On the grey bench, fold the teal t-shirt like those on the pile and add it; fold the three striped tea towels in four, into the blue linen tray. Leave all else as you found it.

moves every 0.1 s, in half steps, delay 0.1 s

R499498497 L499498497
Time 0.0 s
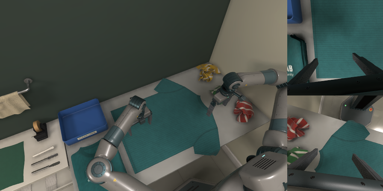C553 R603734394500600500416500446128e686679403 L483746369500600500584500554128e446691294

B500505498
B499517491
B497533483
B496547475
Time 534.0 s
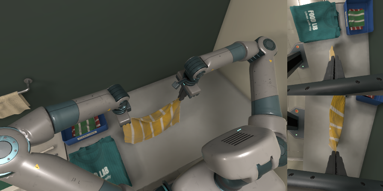C553 R540689384493599516459483589001e623628404 L465689349493599515458483589002e416595279

R515530505e519518502 L497526497e486524511
R519536507 L495530496e480534515
R519538507 L495532496e477538516
R519538507 L495532496e481532513
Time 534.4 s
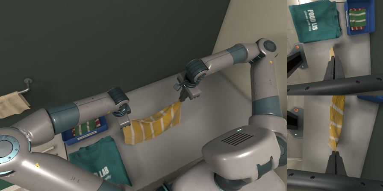C553 R542694385493599516459483589001e626631404 L464693349493599515458483589002e414598280

R519538507502498501500 L496532494
R519538507 L496532494502500501500
R520536505 L496532494
R517532506 L497526497
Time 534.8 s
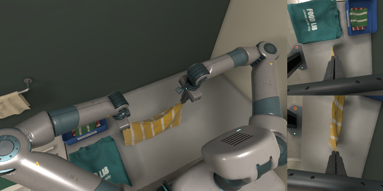C553 R545700387493598516458482589001e629635404 L463699348493598516458483589002e411602282

R514524504 L497522497
R508516502
hold
R503500499500500500500 L499500497
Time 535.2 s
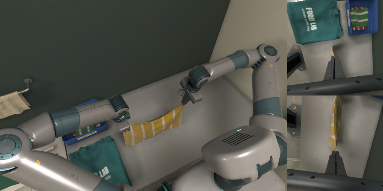C553 R547704388493598516458482589001e632639404 L463702348492598516458482589002e410604283

R501498498
hold
hold
hold
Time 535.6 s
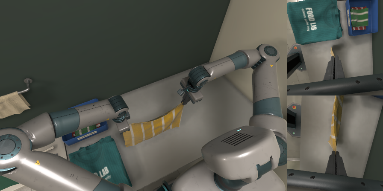C553 R547705388493598516458482589001e632639404 L463702348492598516458482589002e410605283

hold
hold
hold
R503506497 L502508496
R503516497 L501518498e489524515
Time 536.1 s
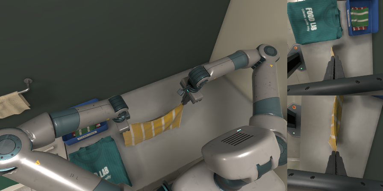C553 R547705388493598516458482589001e632639404 L463702348492598516458482589002e410605283

R504530500 L501536498e481544522
R501542503501500503500 L499546502502500501500e479550526
R497552505505500504500 L497554505505500503500e485544528
R495554511506500505500 L495554511507500503500e491536529
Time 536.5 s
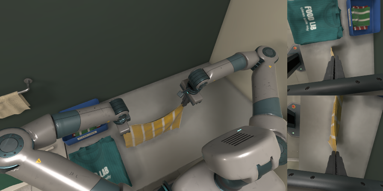C553 R547710388492598516458482589001e633642405 L462708348492598516458482589002e408609285

R492552518509500504500 L492552518509500504500
R489546528509500504500 L487546527509500504500e487546527
R483542536507500503500 L483542536509500504500e483560527
R481538542507500503500 L481538542507500503500
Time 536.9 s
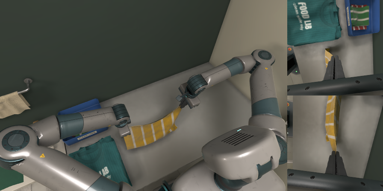C553 R546718391490597521459477588001e632647406 L461717352490597521459477588002e407615290

R478536543507500503500 L478536543507500503500
R480534544507500503500 L478536543507502503500
R481536540507500503500 L481536540507502503500
R481538540507500503500 L481536540507500503500
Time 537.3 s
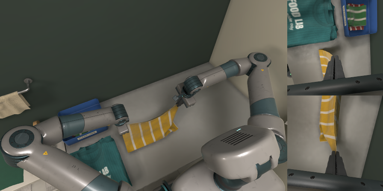C553 R542724399489596524460474588001e631652407 L457723359489596524459473587002e405623293

R481538540507500503500 L481538540507500503500
R481538542507498503500e488522503 L481538542507500503500
R481538542507498503500 L481538542507500503500
R481538540507500503500 L481538540507500503500
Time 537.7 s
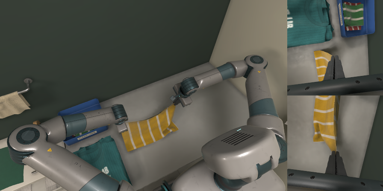C553 R539731406487595527460470587001e630657407 L454729366487595527460470586002e404628297

R481538540507500503500 L481538540507500503500
R481536540507500503500 L481538540507500503500
R481538540507500503500 L481538540507500503500e494554517
R481538540507500503500 L481538540507500503500e496556518
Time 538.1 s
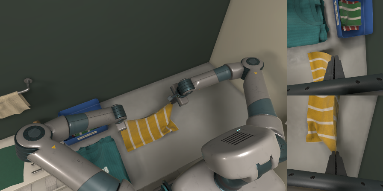C553 R536737412486594530460466585001e628660408 L451736373485594530460466585002e404633301

R481538540507500503500 L481538540507500503500
R481538540507500503500 L481538542507502503500
R481538540507500503500 L481538540507502503500
R482538538507500503500 L482538538
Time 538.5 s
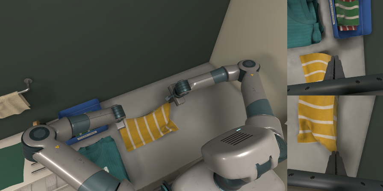C553 R533744419484593534461463584001e627665408 L448742379484593534461463584002e404641303

R485532533 L485532533505500503500
R488524525505500503500 L488524525
R493514515 L493514515504500500500
hold
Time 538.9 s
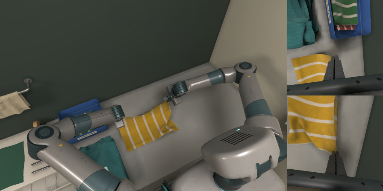C553 R530749425483592536462460583001e625669408 L445748385483592536461461583002e404646306

hold
L501498498502500501500
hold
hold
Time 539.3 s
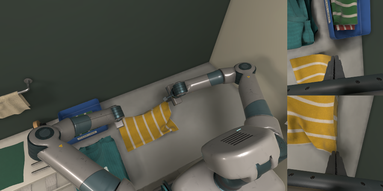C553 R530750425483591537462459583001e624669408 L445748385483592537461460583002e404647306

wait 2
R497498507 L497496505
R492496516 L493496515
R487496529e483494503 L487496527
R481498540502498501500e480490504 L485496537
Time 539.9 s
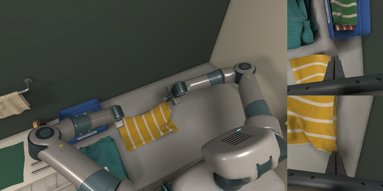C553 R530750426483591537462460583001e624669408 L445748386483591537461460583002e404647306

R481498546e479496503 L481498542
R480500548e479500503 L480498544502500501500
R480502548502500501500 L479502545504500502500
R479504545504500502500 L480506544e515508525
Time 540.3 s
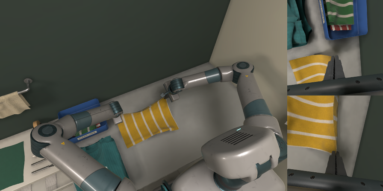C553 R527750433483591537461459583001e621668409 L442748393483592537461460583002e406647309

R480506539 L482508538504500502500
R486506531504500502500 L485506528
R492504518 L492504516
hold
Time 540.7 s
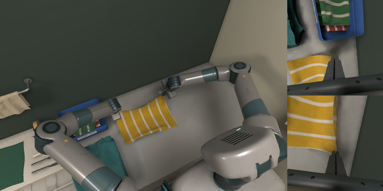C553 R523751440482591538461458582001e618669409 L438750399482591538461458582002e408648312

hold
hold
hold
hold
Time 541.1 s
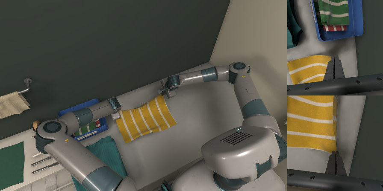C553 R523751441482591538461458582001e618669409 L438750400482591538461458582002e408648312

hold
R504490491 L503488493
R508480484498500499500 L508478484
R513464471496500498500 L513464473497500501500
R518452462495500497500 L517454464494500499500
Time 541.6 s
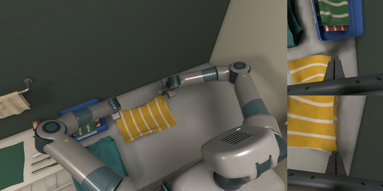C553 R523750440482591538461458582001e618669409 L438748400482591538461458582002e408648312

R521448455495500497500 L519448458
R524446454495500497500 L520446456493500497500
R522446453493500497500 L521446455
R522446453 L521446455495500497500e497460479
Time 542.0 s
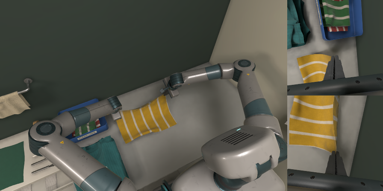C553 R526742433483592535461461583001e621665409 L441740393483592535461461583002e407642308

R523446451494500495500 L522446453495500497500
R524446449494500495500 L522446453493500497500
R523446451494500495500e510464498 L522446453493500497500
R523446451493500497500e511460496 L523446451493500497500
